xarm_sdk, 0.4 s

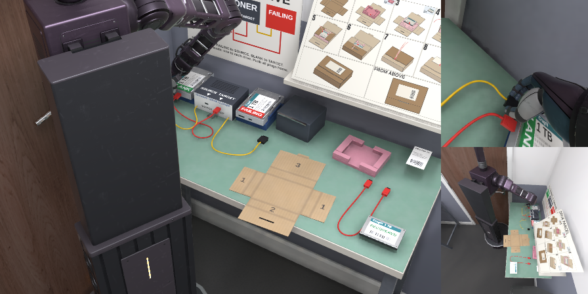R 409 -348 43, 0 1 -100, 87 49 1, 20, tips 13 25 104, 19 57 105, 5 57 105, -9 36 47, -18 35 43. Base. Camera -996 261 1138, 65 -37 -66, -51 -86 -1
arm.set_servo_cartesian([408.8, -348.3, 42.7, 179.6, -0.6, 119.3])
arm.set_gripper_position(206)
arm.move_thumb(13.0, 25.0, 103.5)
arm.move_index(19.0, 57.2, 105.0)
arm.move_middle(4.9, 57.0, 104.8)
arm.move_ring(-8.5, 35.6, 47.1)
arm.move_little(-18.3, 35.4, 42.8)
base.move(0.0, 0.0, 0.0)

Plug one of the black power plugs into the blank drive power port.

arm.set_servo_cartesian([412.5, -356.7, 42.8, 179.5, -0.8, 122.2])
arm.set_gripper_position(49)
arm.move_thumb(14.3, 46.0, 95.5)
arm.move_index(18.0, 46.2, 102.0)
arm.move_middle(4.6, 46.1, 100.9)
arm.move_ring(-8.8, 34.9, 47.7)
arm.move_little(-18.0, 35.5, 42.9)
